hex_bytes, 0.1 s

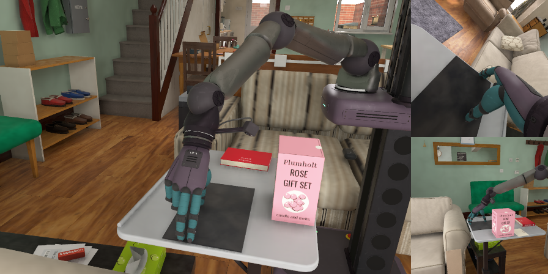R -14 368 559, -4 100 5, -22 4 -97, 96, tips 15 -12 123, 24 106 124, 6 108 125, -10 40 66, -22 39 59. Camera 698, 1 34 94, 100 -2 0

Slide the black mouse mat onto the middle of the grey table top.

8147CB80A800800800000800800800800800800800800800800800800800800800
